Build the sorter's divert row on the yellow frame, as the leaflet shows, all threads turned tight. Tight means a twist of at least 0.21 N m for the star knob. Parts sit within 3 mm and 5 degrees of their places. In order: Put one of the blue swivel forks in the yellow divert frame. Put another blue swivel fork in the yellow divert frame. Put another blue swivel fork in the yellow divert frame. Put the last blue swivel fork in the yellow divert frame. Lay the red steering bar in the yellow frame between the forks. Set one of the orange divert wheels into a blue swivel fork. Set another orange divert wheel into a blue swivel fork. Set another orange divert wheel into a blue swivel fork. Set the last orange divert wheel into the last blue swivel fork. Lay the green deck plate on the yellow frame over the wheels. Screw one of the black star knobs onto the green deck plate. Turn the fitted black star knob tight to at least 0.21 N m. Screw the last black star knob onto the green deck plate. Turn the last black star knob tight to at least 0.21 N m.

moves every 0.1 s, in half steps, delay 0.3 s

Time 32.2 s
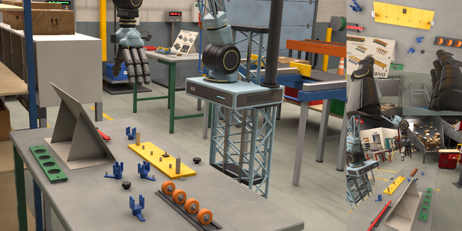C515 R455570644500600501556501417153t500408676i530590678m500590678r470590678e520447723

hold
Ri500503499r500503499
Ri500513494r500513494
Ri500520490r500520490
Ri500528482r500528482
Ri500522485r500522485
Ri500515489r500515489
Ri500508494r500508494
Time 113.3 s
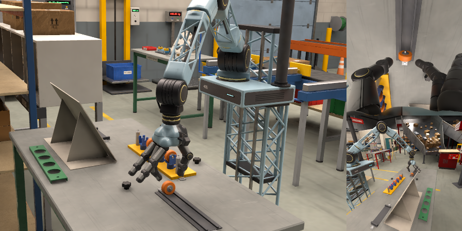C515 R497642587500600500413500451059t500458675i530625657m500540678r470625657e531495665

hold
hold
hold
R496512501
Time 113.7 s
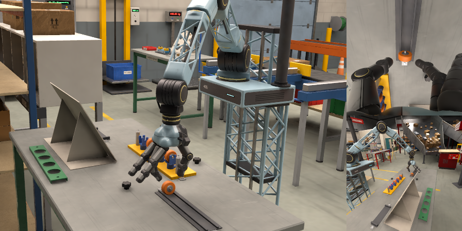C515 R496642587500600500413500451059t500458675i530625657m500540678r470625657e531495665

R494526499
R494542499
R498546499t500501500m500499500
R498540500498500500500t500505500m500495500
R500530502t500508500m500492500
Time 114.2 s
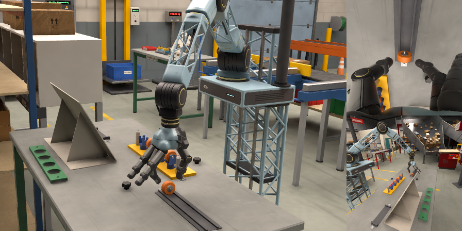C515 R496647587500600500413500451059t500458675i530625657m500540678r470625657e530498663

R500516502t500511500m500489500
Rt500502500m500497500
Rt500506499i500497502m500490498r500497502
R498500500t500501500i500499500m500497499r500499500
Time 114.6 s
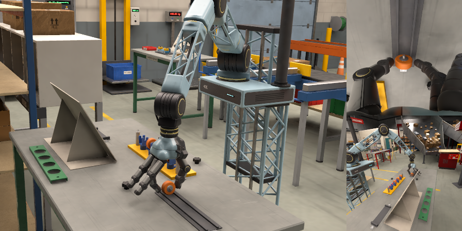C515 R496653587500600500413500451046t500464675i530625657m500533678r470625657e528502661

Rt500507498i500498502m500489497r500498502
R500500500t500513497i500493506m500482495r500492506
R500496500t500515496i500492506m500480494r500492506
R500476500i500492506m500480494r500492506
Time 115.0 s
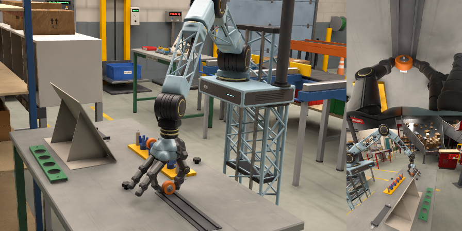C515 R495654587500600499413500451040t500466675i530623658m500529677r470623658e528502661

R500450502t500514496i500492506r500492505
R497418513i500492505r500492505
R493400531502500501500i500492505m500479494r500492505
R482410568i500492505r500492505
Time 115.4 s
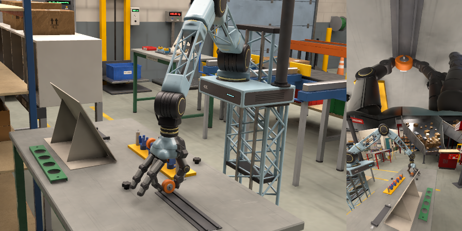C515 R495651587500600499413500451038t500468675i530615665m500529677r470615665e529501662

R473434601504500501500i500492505r500492505
R464462624504500501500i500492505r500492504
R463478628504500501500i500494503r500492504
R464486632504500501500r500493503
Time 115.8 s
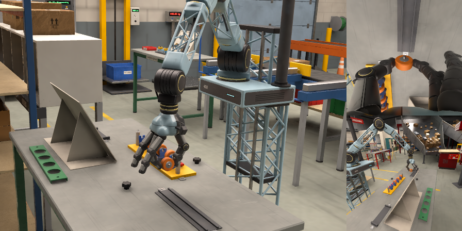C515 R492632600499600500413499451038t500468675i530604672m500528677r470604672e531484675

R462486633506500501500
R462486633507500502500i500497501
R464488630
R466488630504500501500
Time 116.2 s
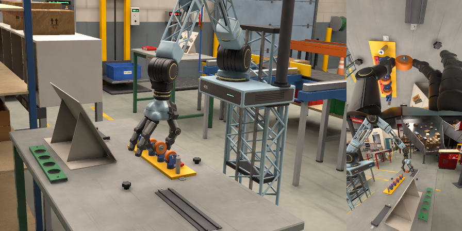C515 R485628627498600502413499450038t500468675i530598675m500528678r470595676e528472688

R464488632506500501500
R464488632507502502500
R464490630
R464492630504500501500
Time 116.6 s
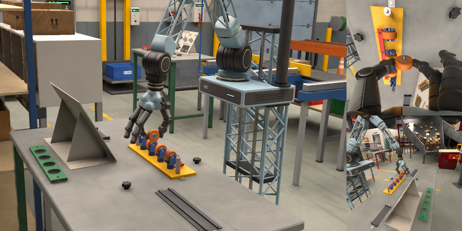C515 R478626654497600505413499450038t500468675i530595676m500528678r470595676e527464701

R464500630504500501500
R470524612504500501500
R478548588504500501500
R487560548
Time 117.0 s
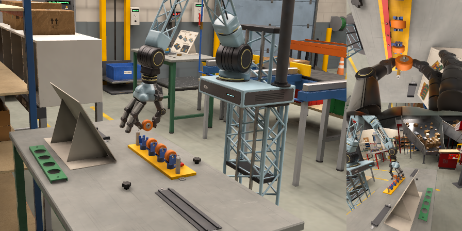C515 R471625680495600507413499450038t500468675i530595676m500528678r470595676e524459713

R494554518502500501500
R500532502
R502512500
R500502500
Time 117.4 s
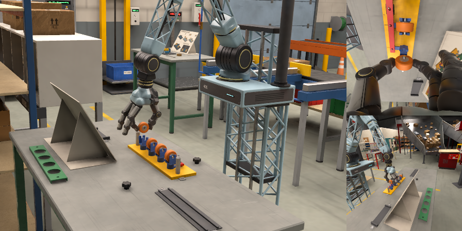C515 R468635692495600509413500450038t500468675i530595676m500528678r470595676e516463712

R500500500
hold
hold
hold
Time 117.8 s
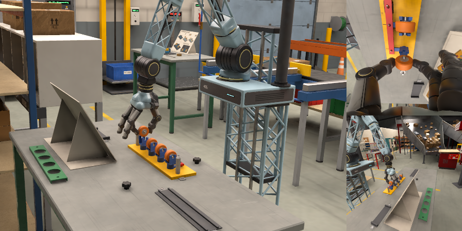C515 R468637692495599509413500450038t500468675i530595676m500528678r470595676e516464711

R500502502
R502504501
R502508501
R502510500
R500512500
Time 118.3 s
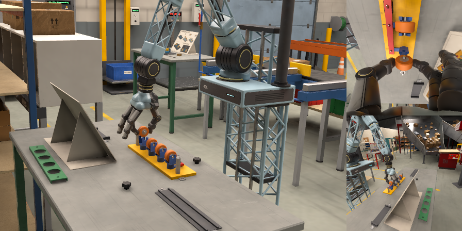C515 R468637692495599509413500450038t500468675i530595676m500528678r470595676e516464711

R500510500
R500510500
R500512500
R500512500
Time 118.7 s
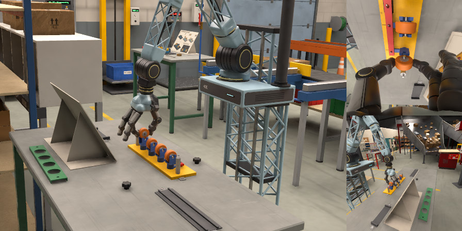C515 R468640692495599509413500450038t500468675i530595676m500528678r470595676e514466709

R500512502
R500512502
R500512500
R498510499
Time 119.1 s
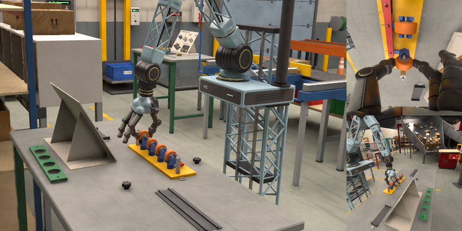C515 R468642692495599509413500450038t500468675i530595676m500528678r470595676e513467708

R500508500
R500508502
R500506500
R500504500
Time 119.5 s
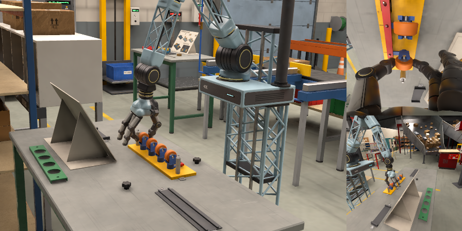C515 R468644692495599509413500450038t500468675i530595676m500528678r470595676e511469707

R500500500
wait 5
Rt500507498m500489497
R500498500t500499500m500499500
Rm500501500
R500498502
R500494502t500499500m500501500
R500488500t500500499i500502499r500502499
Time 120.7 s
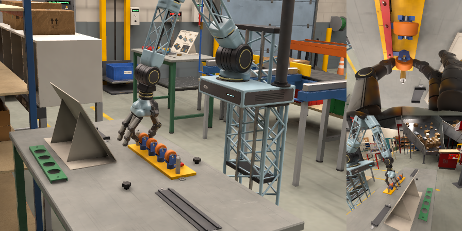C515 R468644692495599509413500450040t500466675i530595676m500530678r470595676e511469706

R500472500t500496500m500503500
R500450500t500492500i500513493m500508500r500513494
R500416500498500499500t500489501i500517490m500511500r500516491
R500390500t500487501i500516490m500512500r500520488
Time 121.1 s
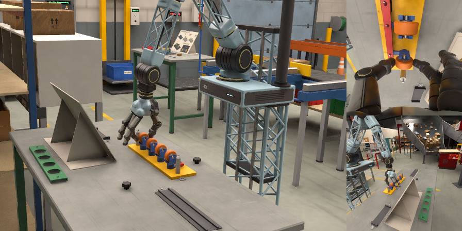C515 R468643693495599509413500450043t500466675i530596676m500531678r470595676e513467708

R498372500t500490501i500515490m500510500r500517488
R496366499500500498500t500494500i500511492r500513490
R484368492i500509493r500508494
R463374484500502498500i500506495
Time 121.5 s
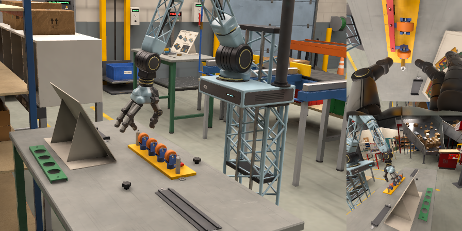C515 R468625693495600508413499450065t500455676i530612666m500542678r470613666e525456721

R435394469m500501500r500502498
R410418458500500498500
R391444448499500496500
R382462444r500505496
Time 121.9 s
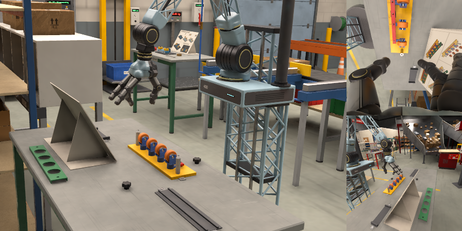C515 R463598690495600507413499451073t500451676i530623658m500547678r470624657e535449732

R379470443498500499500r500505496
R379472443
R378472445
R378472445498500500500
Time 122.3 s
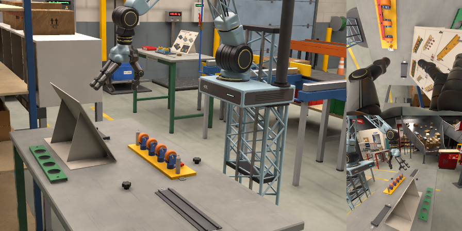C515 R442587680497600506413501451074t500451676i530625657m500547678r470621660e523455725

R380472445496500501500
R382472444496500501500
R386474447496500501500
R391476448
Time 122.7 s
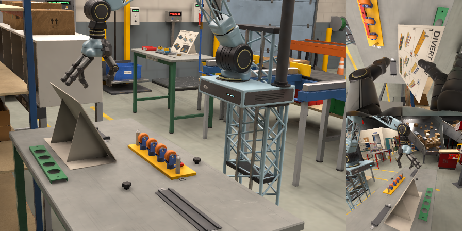C515 R417581669498600505413501451074t500451676i530625657m500547678r470625657e507466717

R400488454496500501500
R410502458
R416518461
R430554466498500500500
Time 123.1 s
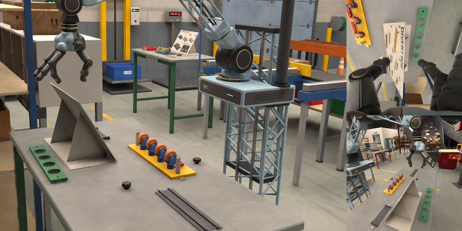C515 R394575658499600504413501452074t500451676i530625657m500547678r470625657e491483710

R446598474
R470628487498500500500
R488636495496500501500
R500636498
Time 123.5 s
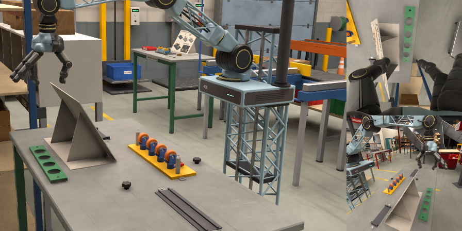C515 R378582651499600503412501452074t500451676i530625657m500547678r470625657e477503704

R500636502
R500640500498500500500
R502636500
R502630500498502500500
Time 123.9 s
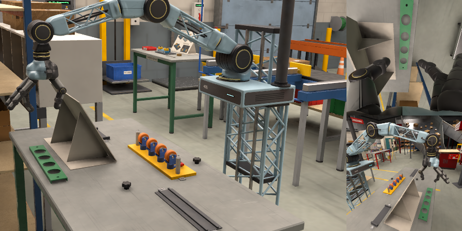C515 R375609649500600501412501452074t500450676i530625657m500547678r470625657e473513702

R502620500
R500596500498500500500
R500566500
R500534500
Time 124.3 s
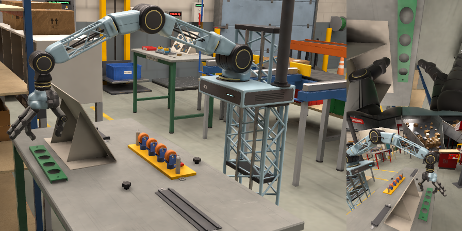C515 R375637649501600501412501453074t500450676i530625657m500547678r470625657e468526700

R502514501
hold
hold
hold
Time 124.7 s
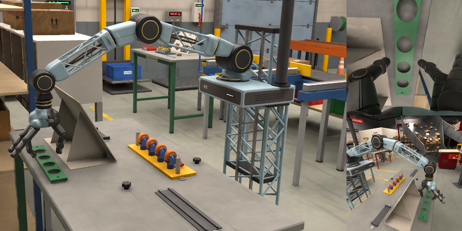C515 R375649649501600500412501452074t500450676i530625657m500547678r470625657e467531699

R498508500
R498518500
R498528500
R498532500t500502500m500498500
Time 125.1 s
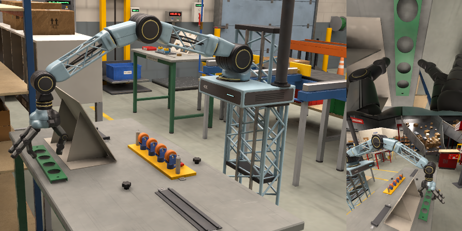C515 R375649649500600500412500452074t500450676i530625657m500547678r470625657e467531699

R500526502t500505500m500495500
R500520502t500509500m500491500
R500510500499500502500t500511500m500489500
R500506500t500504499i500499501m500495499r500499500
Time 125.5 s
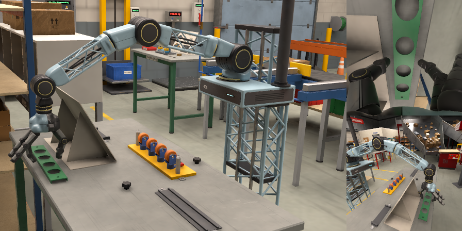C515 R375654649500600500412500452074t500451676i530625657m500547678r470625657e466534699

Rt500512498i500496504m500482496r500497503
Rt500520495i500493506m500470491r500493506
Rt500525493i500492506m500463487r500492506
Rt500525493i500490508m500465488r500491507
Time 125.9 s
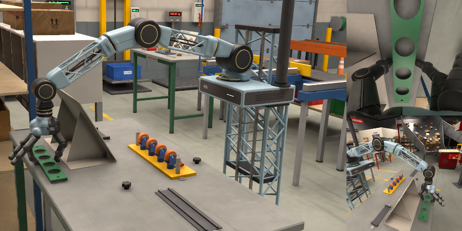C515 R375656649499600500412499452058t500458676i530624657m500539678r470624658e466535699

R500498500t500527493i500493505m500464488r500492506
R500480500i500496503
R500452500t500526493r500499501
R500412500t500524494i500497502m500464488
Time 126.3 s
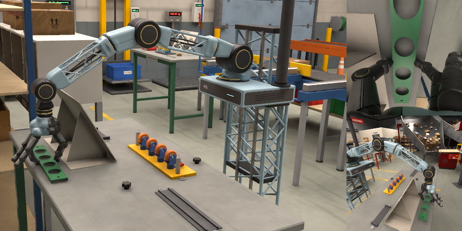C515 R375656650500600500412500452054t500459675i530612668m500536677r470611668e466535699

R500380500500500500500t500523494i500498501m500465488
R500366500m500466489r500499500
R500362500t500522495i500499500m500467490r500499500
R500362500i500497502r500499500
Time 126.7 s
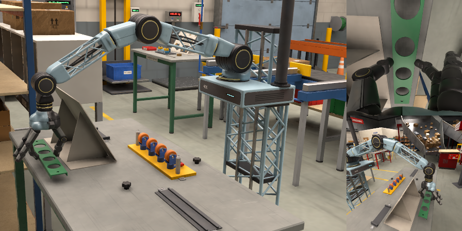C515 R375645649499600499412499452054t500460675i530608670m500537678r470608670e468525701

R500360500i500495503r500495503
R500360500i500495503r500493504
R502362501t500521495i500498501m500468490
R515364504i500499500
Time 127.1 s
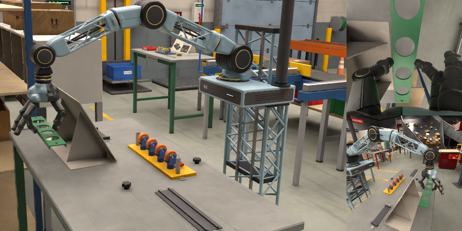C515 R375617649499600499412499452054t500460675i530606671m500537678r470607670e473512703

R534374506500498498500i500499500r500497501
R560408510i500498501
R579444514t500520495i500496502m500469490r500498501
R594472514r500497501
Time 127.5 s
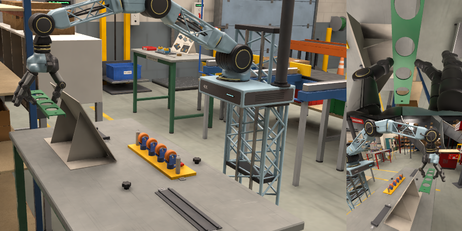C515 R377589650499600499412499452054t500460675i530602673m500537678r470600674e478500706

R607490515r500497501e582410515
R620504518
R628512520i500498501m500468490r500498501
R631512522
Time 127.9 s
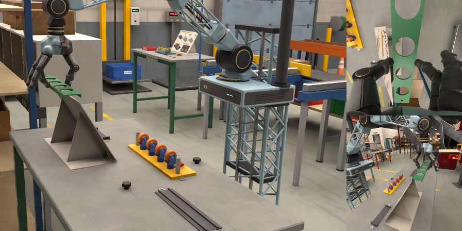C515 R391579652499600499413499451054t500460675i530599675m500537678r470598675e489485710

R633512523
R635512521
R635514521
R633514521
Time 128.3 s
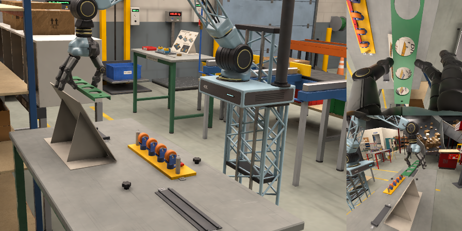C515 R420582657499600499413499451054t500460675i530597676m500537678r470594676e511464716

R633514521
R633514521
R633522521
R624536519
